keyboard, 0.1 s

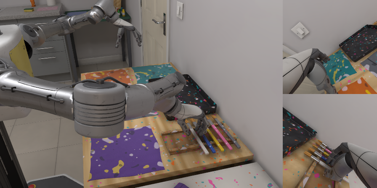R 172 586 739, 17 98 4, 96 -18 20, 21, tips 15 32 134, 25 69 135, 6 69 135, -11 70 131. L -87 420 1284, 0 100 0, -97 0 -22, 104, tips 9 10 133, 25 -112 135, 7 -113 135, -11 -113 131. Base. Camera 1427, -2 49 87, 100 4 0

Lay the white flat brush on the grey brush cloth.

R> a1 f3 x1
